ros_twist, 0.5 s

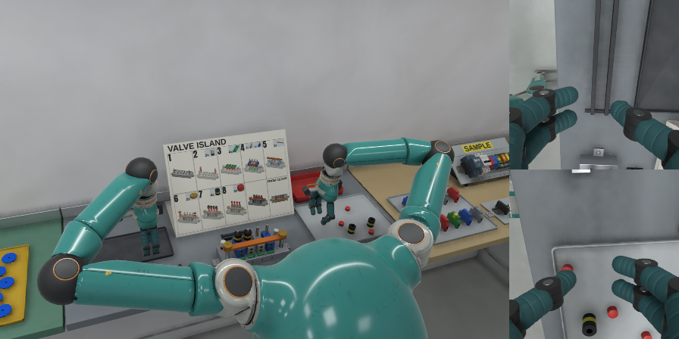R 393 -173 102, 5 1 -100, 100 2 5, 31, tips 0 -24 145, 12 24 147, -12 23 146. L 362 365 154, 0 0 -100, 100 1 0, 28, tips 0 23 145, 12 -22 147, -12 -23 147. Base. Camera -485 438 982, 76 -32 -57, -35 -94 7

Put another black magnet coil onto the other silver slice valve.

right_twist: {linear: {x: -0.001, y: -0.259, z: -0.023}, angular: {x: -0.01, y: 0.01, z: 0.00}}
right_gripper: {position: 0.030}
right_thumb: {thumb_x: 0.000, thumb_y: 0.000, thumb_z: 0.000}
right_index: {index_x: 0.000, index_y: 0.000, index_z: 0.000}
right_middle: {middle_x: 0.000, middle_y: 0.000, middle_z: 0.000}
left_twist: {linear: {x: 0.000, y: 0.000, z: 0.000}, angular: {x: 0.00, y: 0.00, z: 0.00}}
left_gripper: {position: 0.029}
left_thumb: {thumb_x: 0.000, thumb_y: 0.000, thumb_z: 0.000}
left_index: {index_x: 0.000, index_y: 0.000, index_z: 0.000}
left_middle: {middle_x: 0.000, middle_y: 0.000, middle_z: 0.000}
cmd_vel: {linear: {x: 0.000, y: 0.000}, angular: {z: 0.000}}
